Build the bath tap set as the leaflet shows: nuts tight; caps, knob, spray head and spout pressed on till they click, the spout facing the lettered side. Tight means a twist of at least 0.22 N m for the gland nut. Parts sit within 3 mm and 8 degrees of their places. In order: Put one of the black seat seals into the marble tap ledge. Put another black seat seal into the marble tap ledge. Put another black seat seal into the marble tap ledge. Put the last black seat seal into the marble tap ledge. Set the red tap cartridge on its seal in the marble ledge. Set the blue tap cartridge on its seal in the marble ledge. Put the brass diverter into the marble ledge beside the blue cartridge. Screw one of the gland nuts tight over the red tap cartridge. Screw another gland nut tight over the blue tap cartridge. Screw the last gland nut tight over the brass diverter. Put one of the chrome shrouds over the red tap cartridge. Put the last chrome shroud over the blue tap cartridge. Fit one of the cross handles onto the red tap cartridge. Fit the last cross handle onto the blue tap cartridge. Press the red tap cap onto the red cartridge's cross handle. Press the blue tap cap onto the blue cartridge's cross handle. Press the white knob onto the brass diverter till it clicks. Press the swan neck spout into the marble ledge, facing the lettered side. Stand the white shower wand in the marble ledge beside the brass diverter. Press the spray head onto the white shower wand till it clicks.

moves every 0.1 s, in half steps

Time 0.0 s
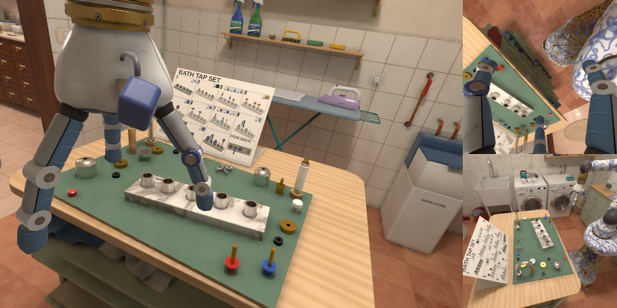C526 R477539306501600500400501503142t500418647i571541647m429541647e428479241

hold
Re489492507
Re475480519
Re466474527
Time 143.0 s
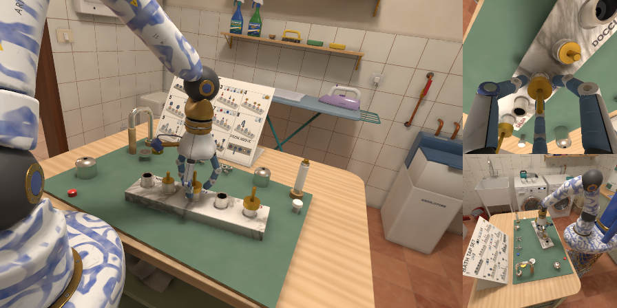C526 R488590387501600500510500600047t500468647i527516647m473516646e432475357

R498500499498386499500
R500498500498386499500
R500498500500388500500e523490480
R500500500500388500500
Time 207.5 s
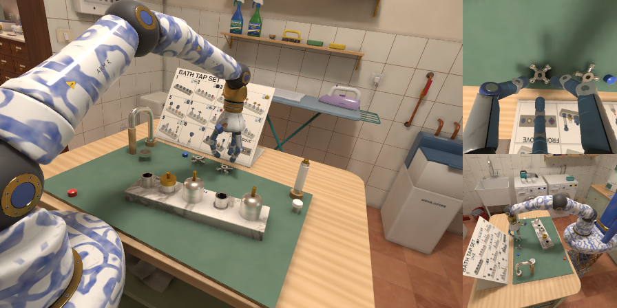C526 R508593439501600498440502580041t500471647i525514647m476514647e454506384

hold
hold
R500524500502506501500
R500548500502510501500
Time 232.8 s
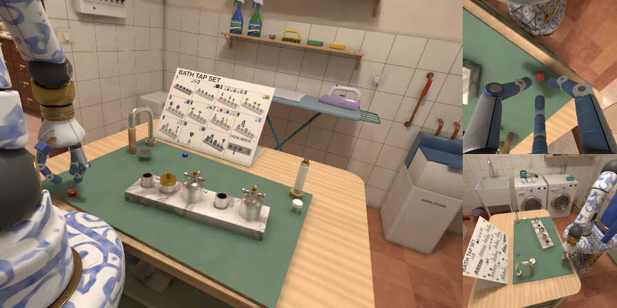C526 R412592388501600500406501534032t500476647i521512647m479512647e422467336

hold
hold
hold
R503524499
R503548499
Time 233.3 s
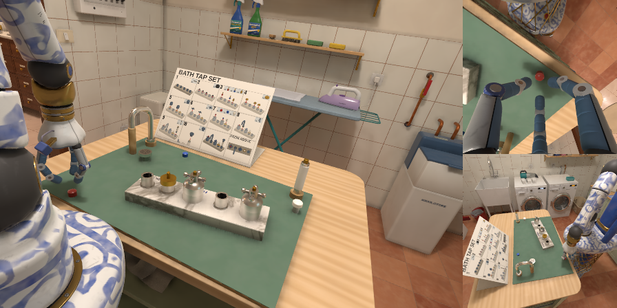C526 R411593388501600500406501534032t500476647i521512647m479512647e421467338

R502556501
R500546500
R501526498
R501510498
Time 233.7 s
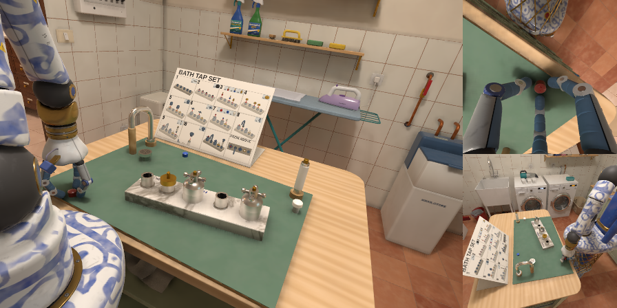C526 R412603388501600499406501534032t500476647i521511647m479512646e417471346

hold
Rt500503500i497499500m502499500
Rt500505500i496498500m504498500
hold
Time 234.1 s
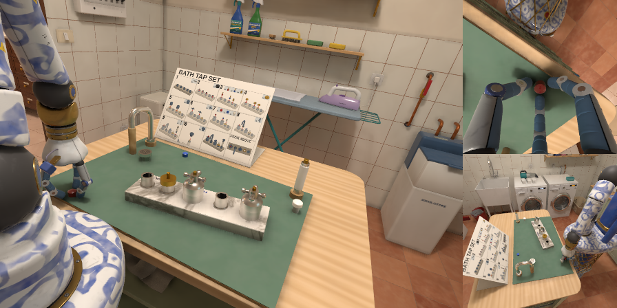C526 R412603387500600500406500534030t500478647i520511647m480511647e417471345

Rt500505500i495497500m504498500
Rt500505500i495497500m504498500
Rt500505500i495497500m504498500
Rt500505500i494497499m504498500
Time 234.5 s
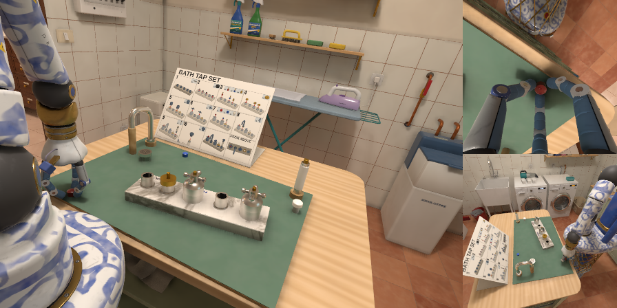C526 R411603387500600499406500534022t500484647i519511647m484509647e418471345

Rt500505500i494496499m504497500
Rt500505500i493496499m505497500
Rt500500499i496497499m500499500
Rt500504498i493496497m505497497
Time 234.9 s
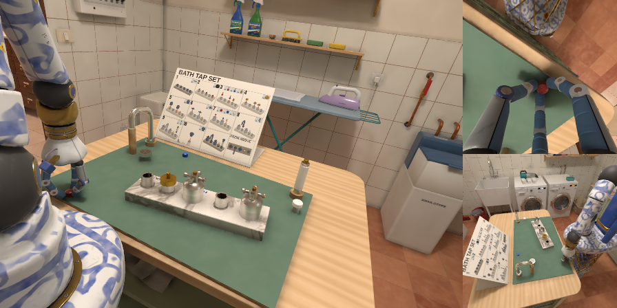C526 R411603387500600499406500534017t500487647i518511648m487508648e418471345

Rt500507496i489494494m509495494
hold
hold
Rm508496496
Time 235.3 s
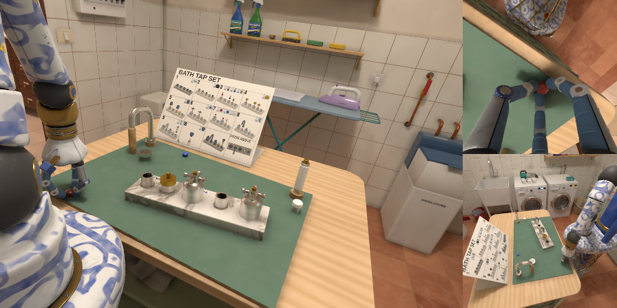C526 R411603387500600499406500534015t500488646i517510647m488507646e418471346

Ri490494496
hold
R501498503t500508496i487492494m510494495
R501480503t500515492i479488488m518490489
R506456500t500520488i473484482m525486482
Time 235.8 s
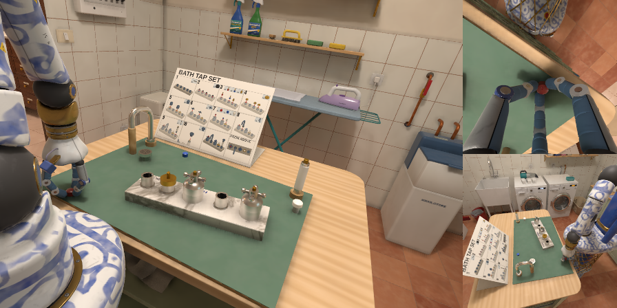C526 R412602388500600500406500534014t500489646i517509647m487507646e418470344

R528432497502502501500t500520488
R555424493500504500500i472484482
R585434490500504500500
R607452489498504499500m525488483
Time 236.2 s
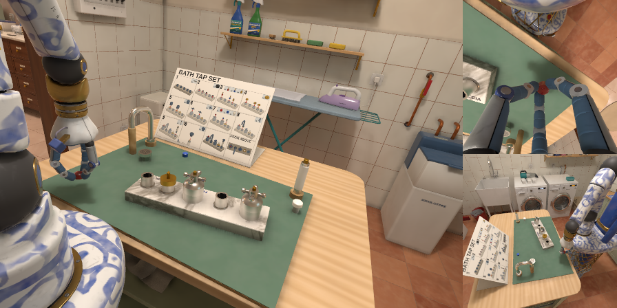C526 R422588387500600501407500536012t500490645i517510647m488506645e428465331

R620466487498506499500
R625472486499508497500
R625472486499508497500
R625472486499508497500
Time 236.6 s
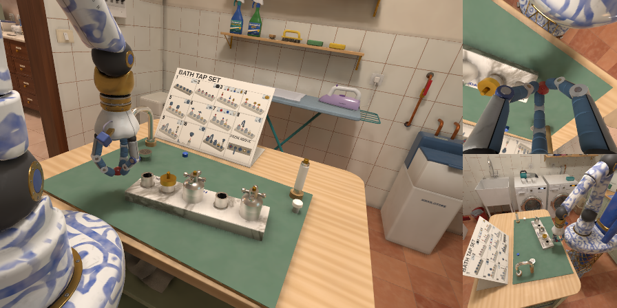C526 R444582384500600500408499540012t500490645i517510647m489505645e435463325

R625474484499506497500i472484481m525489483
R627474485499506497500
R626474487499508497500
R626474487499508497500
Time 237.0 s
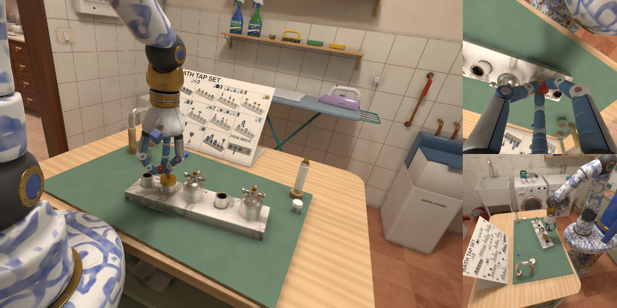C526 R473576381500600500411500545012t500490645i517509647m489506645e439464326

R625472486501508498500e512510542
R625472484501506498500
R625474486499506497500m525490483
R625476486499506497500
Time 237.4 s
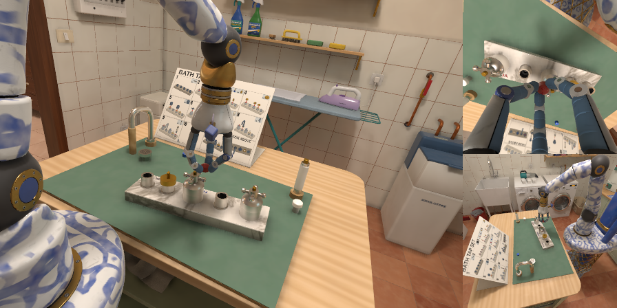C526 R499570379500600500413500549012t500490645i517509647m489506645e442466336

R618478486
R609484487501504498500
R585498490
R559510494
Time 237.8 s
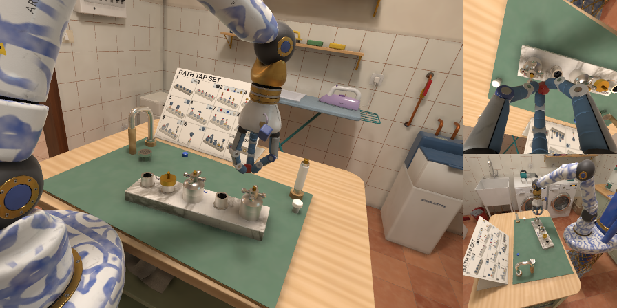C526 R521567376499600499414500552012t500490645i517509647m489506645e452472347

R528510497
hold
hold
hold
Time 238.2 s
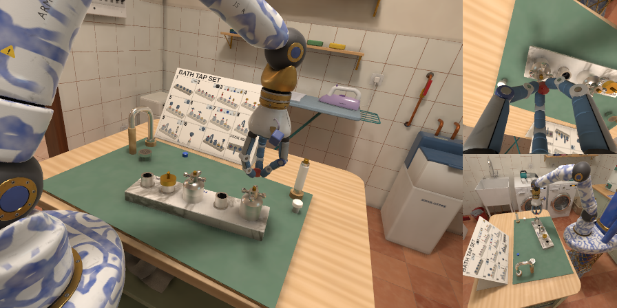C526 R524568376500600500414500552012t500490645i517509647m489506645e455473349

R502516501501502498500
R504532501i471485481m525490483
R504536501
R504532501
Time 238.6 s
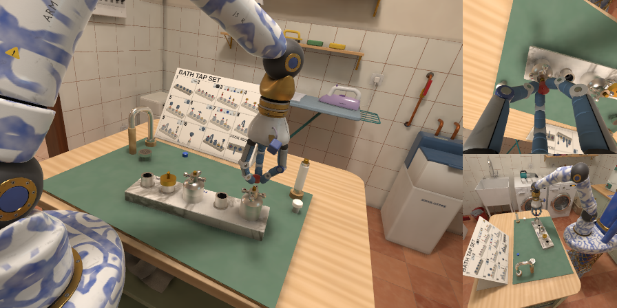C526 R525573376501600500415501552012t500490645i517509647m489507645e456474350

R503526499
R500520500
R498518499
R498518499
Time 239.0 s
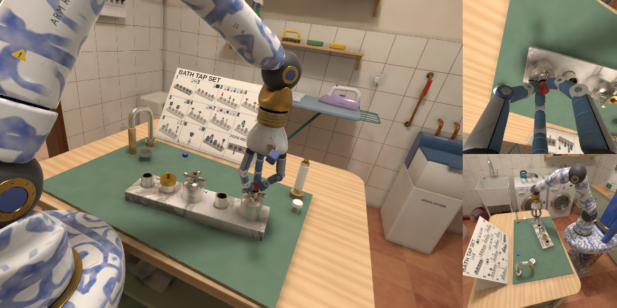C526 R525578376501600500415501553012t500490645i517509647m489507645e457476352

R500518500t501517490i471485481
R502520501e501510515
R502520501498500499500t501516490m525490484e501510515
Rt500518490i473484483m523486484
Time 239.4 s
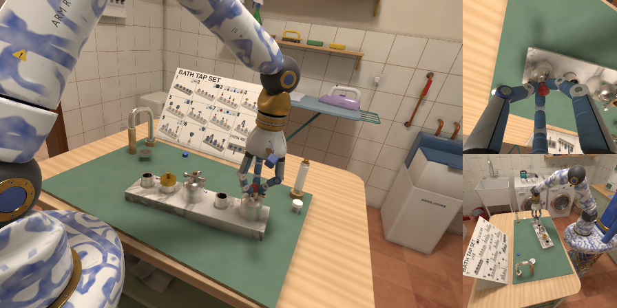C526 R525580376501600500415501552011t500491645i517509646m489507645e458477354

R501510498
R501504498
R503500499
R503496499
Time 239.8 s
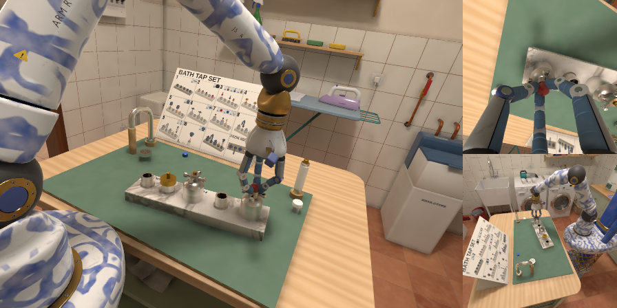C526 R525579376501600499415501552011t500491645i517509646m489506645e457477353

R501496498
hold
hold
Rt500510495i485492493m513493493
Rt500501500i499500500m501500500
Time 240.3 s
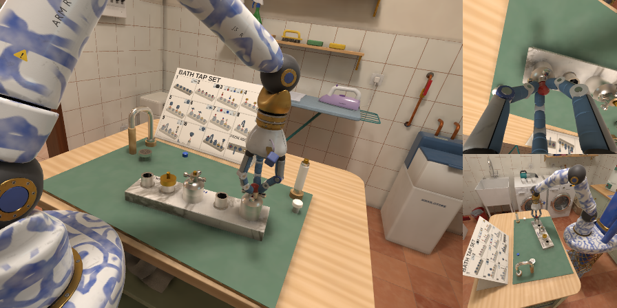C526 R525579376501600499415501552013t500490646i517510647m488506646e457476353

Rt500499500i501500500m499500500
Rt500498499i501500499m499500499
R500500500t500498499i501500499m499500499
Rt500498499i502501499m499501499
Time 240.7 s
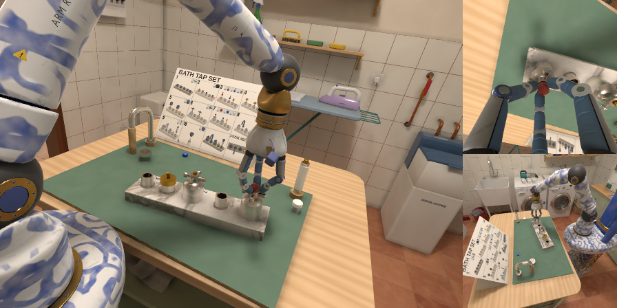C526 R525579376501600499415501553018t500488645i519511646m486508646e457476353

Rt500490501i506503500m494504500
Ri505503500
Rt500492501i503501500m495503501
Ri499499500m498501501
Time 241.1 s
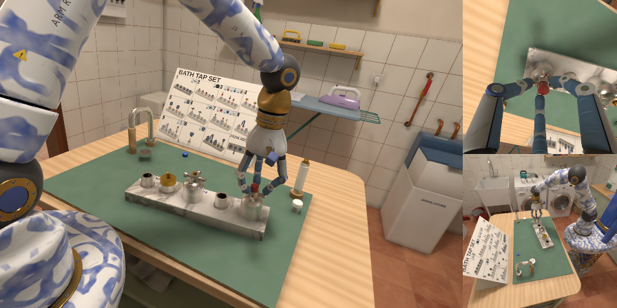C526 R525579376501600499415501553032t500478646i524513646m480511646e457476353

Ri497498500
Ri496498500
hold
hold
hold
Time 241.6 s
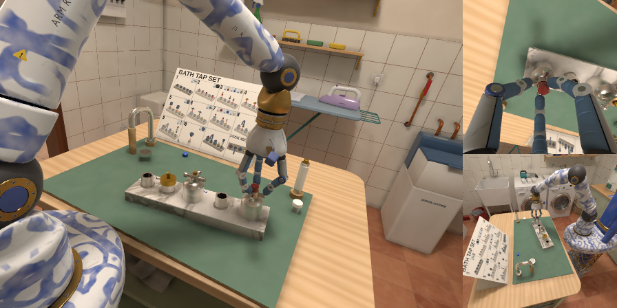C526 R525579376501600499415501552030t500477646i520511646m480511647e457476353

hold
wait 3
R500476500
R493456508t500499500i501501500m499501500
R472458539500502500500
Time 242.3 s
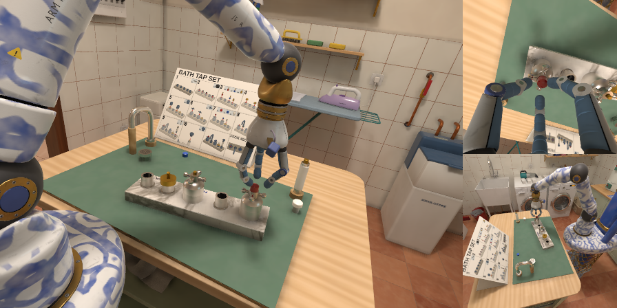C526 R525574377501600499415501553030t500477646i520511646m480511647e456475351

R452476575t500499500
R438500600500504500500e467510531
R433518608e469518544
R430526610499506502500e471524549
